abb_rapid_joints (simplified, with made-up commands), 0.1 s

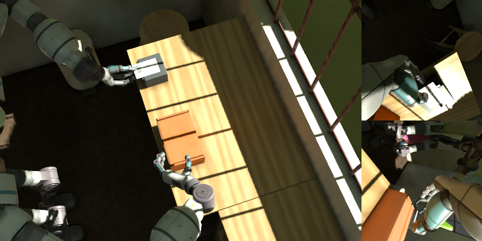R joints 98 50 -89 84 -28 73 7, 707 -122 907, 27 86 -43, -95 30 -1, 79, tips 22 9 154, 30 108 155, 6 108 154. L joints 90 75 -94 130 -154 58 78, 637 351 851, 96 3 -26, 26 1 96, 28, tips 22 -33 153, 29 -81 155, 6 -82 154. Torso joints 444. Base. Camera 618 -683 2644, 9 38 -92, 96 -29 -3
T_ROB_R: MoveAbsJ [98.0,49.8,-88.5,83.6,-28.5,73.5,6.5], v10, fine, tool0;
T_ROB_R: g_MoveTo 79.0;
T_ROB_R: Set_thumb [22.1,8.6,153.8];
T_ROB_R: Set_index [29.7,108.1,154.8];
T_ROB_R: Set_middle [5.7,107.8,154.2];
T_ROB_L: MoveAbsJ [90.5,74.7,-94.5,129.6,-154.2,58.3,77.9], v10, fine, tool0;
T_ROB_L: g_MoveTo 28.3;
T_ROB_L: Set_thumb [21.7,-32.8,153.1];
T_ROB_L: Set_index [29.5,-80.9,154.8];
T_ROB_L: Set_middle [5.6,-81.9,154.3];
Set_torso [443.8];
Set_base [0.0,0.0,0.0];

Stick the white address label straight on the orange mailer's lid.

T_ROB_R: g_MoveTo 78.8;
T_ROB_R: Set_thumb [21.9,8.3,153.8];
T_ROB_R: Set_index [29.7,107.6,154.8];
T_ROB_R: Set_middle [5.8,107.1,154.2];
T_ROB_L: MoveAbsJ [90.5,74.2,-94.2,128.6,-153.7,58.0,77.4], v50, fine, tool0;
T_ROB_L: g_MoveTo 20.3;
T_ROB_L: Set_thumb [21.7,-36.7,153.1];
T_ROB_L: Set_index [29.5,-75.0,154.9];
T_ROB_L: Set_middle [5.5,-77.1,154.2];
Set_base [-0.1,-0.1,0.0];
